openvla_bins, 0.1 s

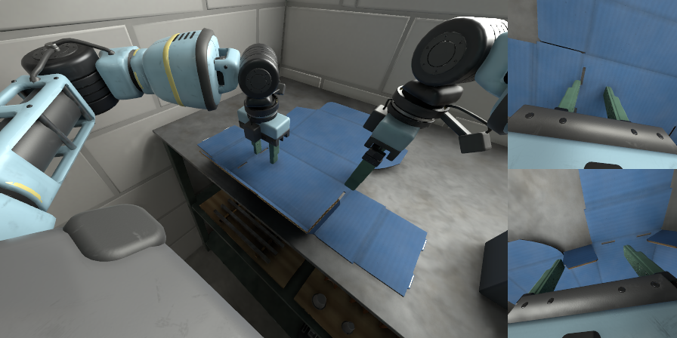R 222 -5 394, -12 65 75, -68 50 -53, 110. L 30 -40 506, 10 63 77, 72 48 -49, 44. Base. Head 37 44. Camera 341, 0 -72 -70

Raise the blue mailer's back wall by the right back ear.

123 128 121 124 125 130 255 128 128 128 128 128 128 102 128 128 128 128 128
